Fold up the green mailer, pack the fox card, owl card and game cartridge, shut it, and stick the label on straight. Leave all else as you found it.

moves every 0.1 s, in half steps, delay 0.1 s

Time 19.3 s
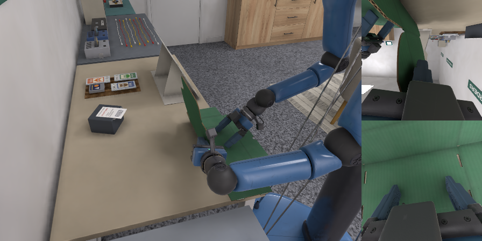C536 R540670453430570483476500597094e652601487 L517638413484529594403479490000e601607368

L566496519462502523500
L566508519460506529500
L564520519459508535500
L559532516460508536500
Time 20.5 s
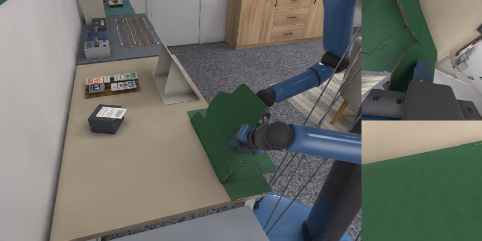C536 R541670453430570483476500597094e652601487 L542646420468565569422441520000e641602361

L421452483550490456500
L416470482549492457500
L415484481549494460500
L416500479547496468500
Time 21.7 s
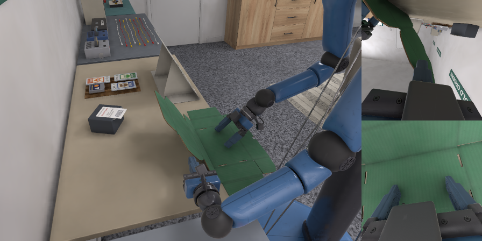C536 R540670453430570483476500597094e652601487 L507643392478509597402495479000e588604361

L502500485
hold
hold
hold
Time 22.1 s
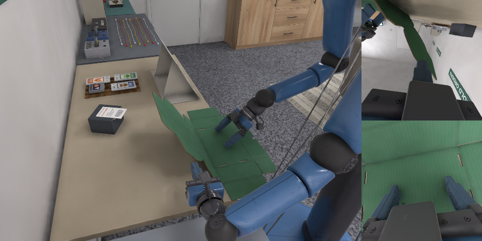C536 R540670453430570483476500597094e652601487 L508643388478509597402495479000e588604359

hold
L497502501
L494502501
hold
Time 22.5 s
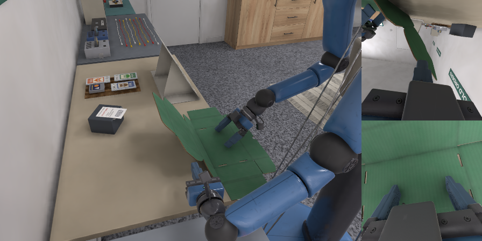C536 R540670453430570483476500597094e652601487 L508643388478510597402495479000e588604359

hold
hold
L522504488490508512500
L541508476476516527500
L532514480465524540500
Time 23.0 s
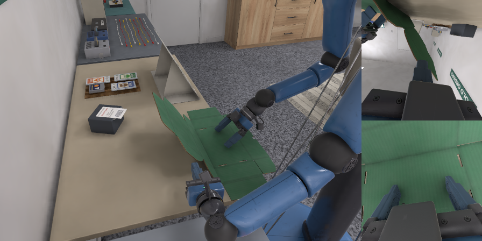C536 R540670453430570483476500597094e652601487 L510643387481512597402490482000e588604359

L514516490458530547500
L500514496455530547500
L497516498455530547500
L496516500457532549500
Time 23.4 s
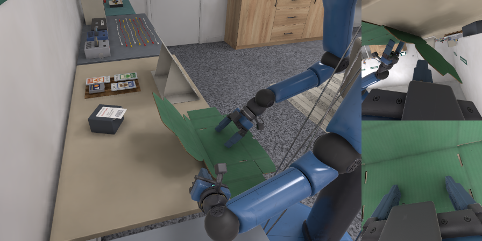C536 R540670453430570483476500597094e652601487 L515646384492536593410456509000e590605360

L495514497456532550500
L495514497456530550500
L497516498455530547500
L495516497455530547500
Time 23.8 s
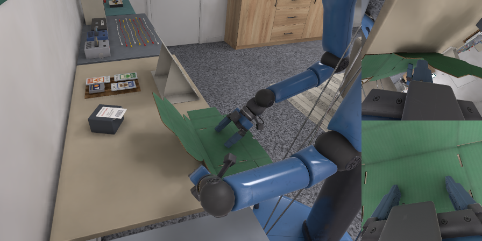C536 R540670453430570483476500597094e652601487 L514649383493563578439436546000e593606363

L494516498456530550500
L494516498456530550500
L496514500457530549500
L497514498457530549500
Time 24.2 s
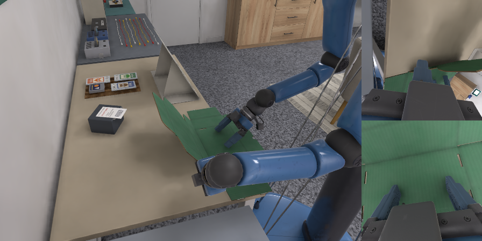C536 R540670453430570483476500597094e652601487 L513652382481581556478441578000e602607367

L495516497456530550500
L494516498456530550500
L494516498456530550500
L495516497457530549500
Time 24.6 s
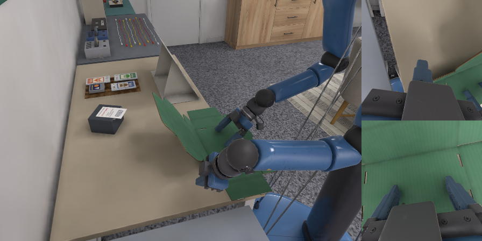C536 R540670453430570483476500597094e652601487 L513656382459585534516470594000e616607370

L496520502459528545500
L501542529474516529500
L507562556
L514546559499500502500
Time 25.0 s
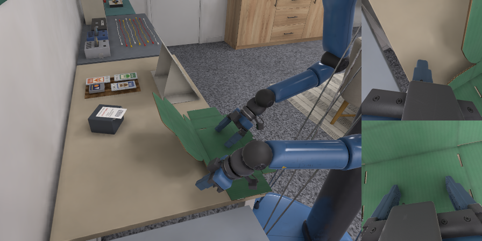C536 R540670453430570483476500597094e652601487 L512661384439576522538505592000e627606369

L525518547
L541500533502498497500
L552488523504496493500
L559486523508494488500
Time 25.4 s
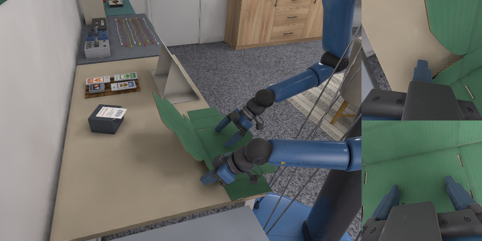C536 R540670453430570483476500597094e652601487 L518666394438576521538505592000e631605365

L553478524510492488500
L547476530511488486500
L541478536512486481500
L533478545515482476500
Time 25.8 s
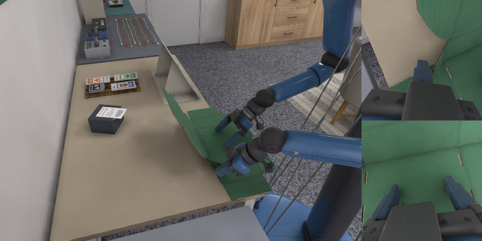C536 R540670453430570483476500597094e652601487 L531662399444580522532496595000e638603360

L522478552517478473500
L506480558521474471500
L493486560524472470500
L481496559522474473500
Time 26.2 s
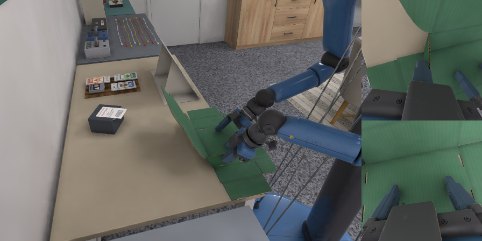C536 R540670453430570483476500597094e652601487 L536657410456586525513479597000e632604358

L473508557520476477500
L468520551522478481500
L463530543522480483500
L459538531516484486500
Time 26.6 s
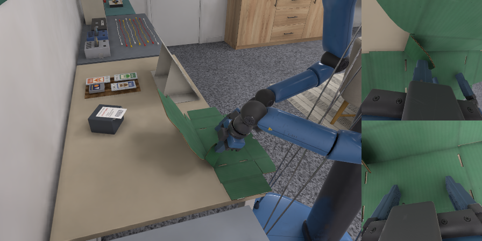C536 R540670453430570483476500597094e652601487 L531658422467589532489463592000e620607364

L460540522510490492500
L474526512
L496502502500498500500
L529466492496498502500
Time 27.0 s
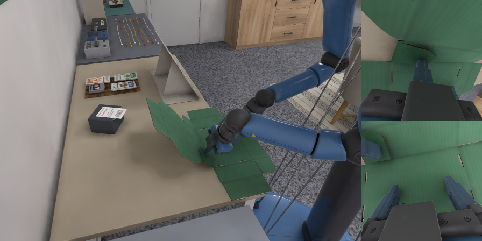C536 R540670453430570483476500597094e652601487 L524665427470588537479456587000e612608369

R508516503502502489460 L556434486491498504500
R511476505506502475460 L567422488485494509500
R513430506509500463460 L565424494480492516500
R506428502506498473500 L544448497487494513500
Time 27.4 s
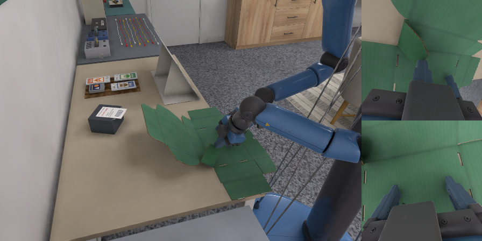C536 R541668453436575485477500597094e652602487 L534654425465589530478461590000e620607363

R504470500 L515480498
R502496501501500498460 L501498498499500502500
R502500501500500500460 L500500500
R502500501500500500460
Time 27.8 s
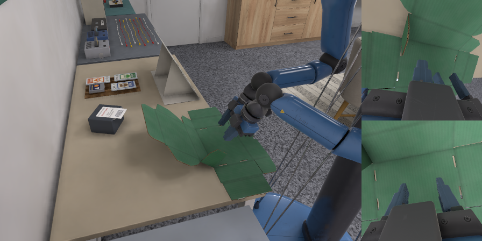C536 R542659453446583486476500597051e650602486 L540647424459588524478465591000e623606358

R500500500500500500463
hold
hold
hold
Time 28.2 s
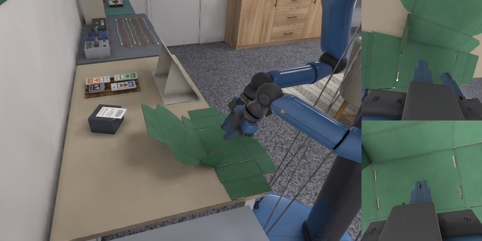C536 R542659454446583486476500597000e650602486 L540647425459588523478465591000e623606358

hold
hold
R500502500 L502500501
R498502499 L503500499498500499500
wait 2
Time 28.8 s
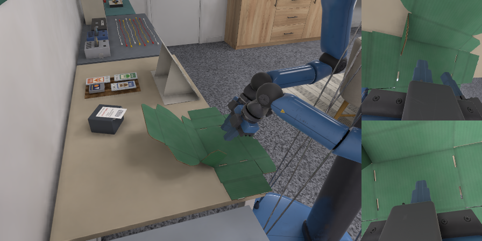C536 R542659453446583486476500597000e650602486 L540647424459588523478466591000e623606358

hold
B498498502
B495493506
B490487510
B486482515
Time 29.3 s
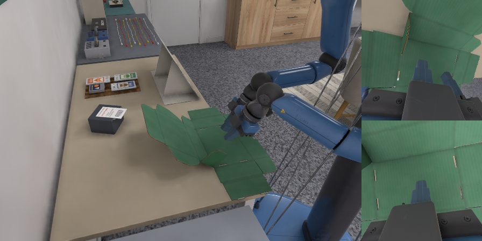C536 R542659453446583486475500597000e650602487 L541647424459589523477466591000e625606359

L504498505 B482477519
B479472523
B476469526
B475466528
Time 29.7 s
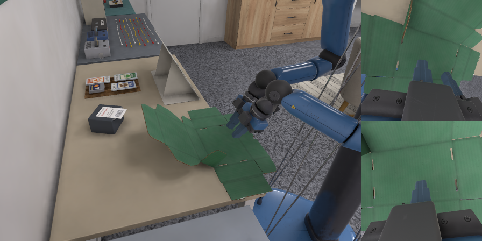C536 R549659457447583483470500595000e655602497 L549647428458588520472466590000e636606368

B473464530
B472463532
B472463532
B472462531
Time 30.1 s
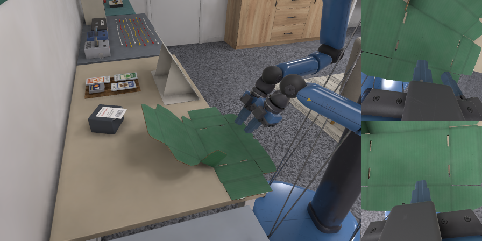C536 R559659464448583478461500592000e661602513 L562647435456588516464466587000e654606383

B472463530
R500500500 B474465529
B476469527
B479472524
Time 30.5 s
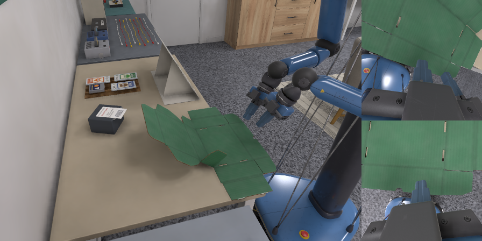C536 R569659473451583473452500588000e665602531 L575647444455588512456466583000e671606401

B482476521
B485481517
B489486512
B493491507
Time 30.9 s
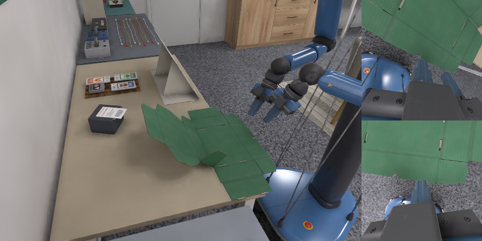C536 R576659478453583470447500585000e667602543 L583647450454588509450466580000e682606413

hold
hold
hold
R465506473499506487500 L498542485488512507500
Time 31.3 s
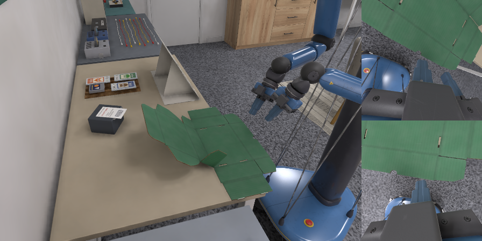C536 R577659480453583469446500584000e668602545 L584647452454588508449466579000e684606416

R432510450495512475500 L500584474477526514500
R417510440493514470500 L501600469473530516500
R417512440493514470500 L496598469473528516500
R417512440493514470500 L491592477480522513500
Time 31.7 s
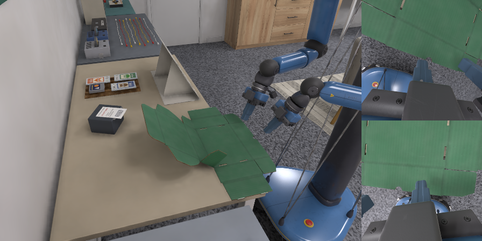C536 R565661471464588470453511587000e652607533 L584661447448585504464474590000e688605414

R419512441493514470500 L485586486487514509500
R421512442493514470500 L477580492493508503500
R422512443493514470500 L473572497
R428516449496512473500 L481542500500500500500
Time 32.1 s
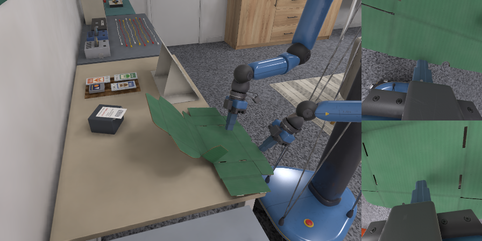C536 R547664458482593468467525591000e626605517 L580681443443582501477483596000e684606416

R443520459497510479500 L496514500
R466524476498506489500
R488532490
R499538497 L503504499
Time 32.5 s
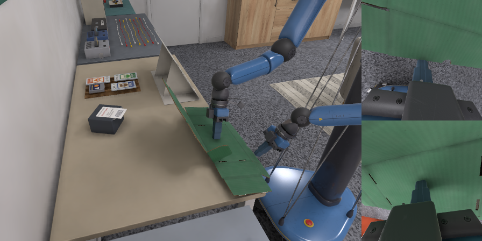C536 R534668449494594466478532592000e606597507 L578686444442581501477482596000e681607418

R502532501 L497496501
R502526504 L496484500
R502526504 L489470498
L492462497
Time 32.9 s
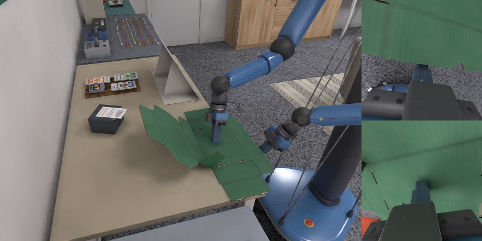C536 R534672448494594465478533592000e604596506 L578685443442582501477483596000e681607418

L498458499
L498454499
L491452499
L485452498503502495500
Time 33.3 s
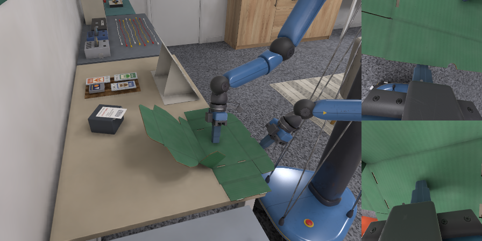C536 R534672448494594465478533592000e604596506 L578676443443582501477483596000e684606417

L477454495506502490500
L468458494509502487500
L462462492510502485500
L454468490511504483500
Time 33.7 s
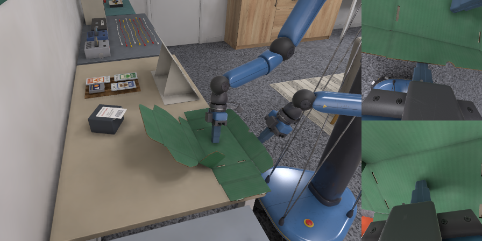C536 R534672448494594465478533592000e604596506 L575666442449586505477480595000e682607419

L450476489514506483500
L445484489511504486500
L446490487508502491500
L446494487503502495500
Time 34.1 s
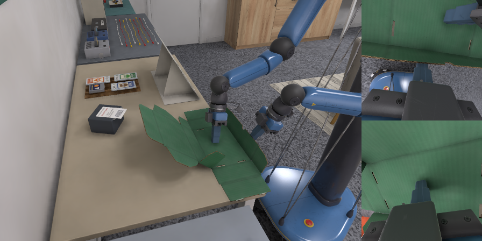C536 R534672448494593465478533592000e604596506 L567661441460590514478475594000e669608422

L446502487502502494500
L446510487502502489500
L451516488504504483500
L467512493
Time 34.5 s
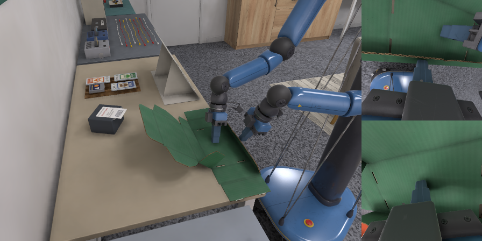C536 R534672448494593465478533592000e604596506 L557660438466592517478474594000e656607423

L487504499
L522494507498498506500
L554488513497496512500
L569502515
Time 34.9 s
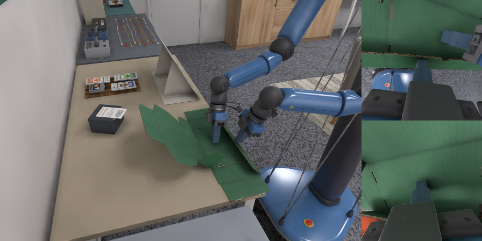C536 R534672448494594465478533592000e604596506 L556661438469593518478474594000e653606423

L567520517501500498500
L561538515503502492500
L551548513502502489500
L526534507
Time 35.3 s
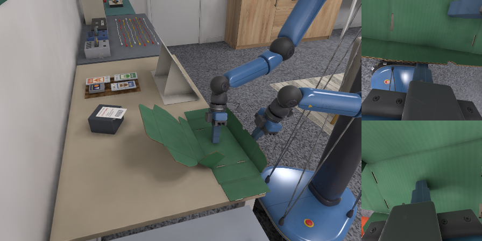C536 R534672448494593465478533592000e604596506 L571664442468593518478474594000e669608422

L506514502502502497500
hold
hold
hold
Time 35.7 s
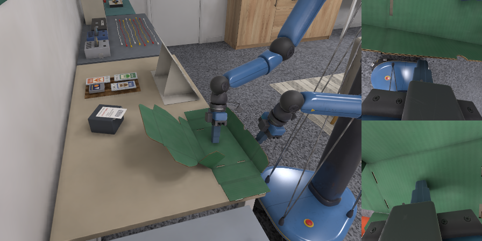C536 R534672448494593465478533592000e604596506 L575668443471594519478474594000e671608422

hold
hold
L494502498
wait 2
L497502498
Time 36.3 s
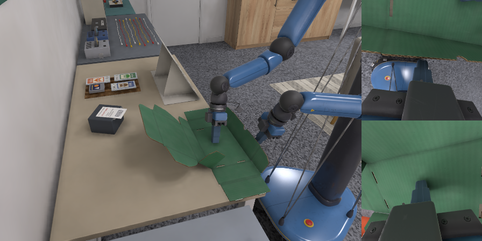C536 R534672448494594465478533592000e604596506 L575668442471594519478474594000e670608422

hold
R511526505 L503502476
R519526507 L514502433499498497500
R527526510 L525502402500498496500
R536526511 L527500394
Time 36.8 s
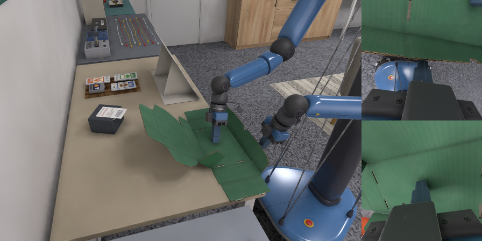C536 R534672448493593465478533592000e605597506 L577668433472594519477474594000e672608422

R536526511 L518496405499498497500
L498492421499498497500
L475486439
L455482459
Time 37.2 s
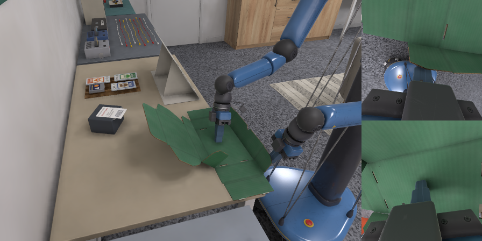C536 R537672449492593465478533592000e609599508 L579667413473594520476473593000e672608423

L442480475
R515526507 L439482487
L440482502501500498500
L442480517504500498500
